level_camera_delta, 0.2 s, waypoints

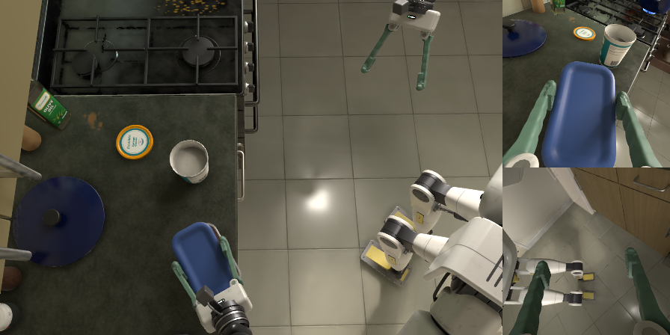R 349 898 480, -20 66 -73, -81 30 49, 124. L -103 921 53, -40 55 73, 88 1 48, 99. Camera 1030, 1 96 27, 100 -1 0

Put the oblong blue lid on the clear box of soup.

R500500500500500500500 L514512502501497499495
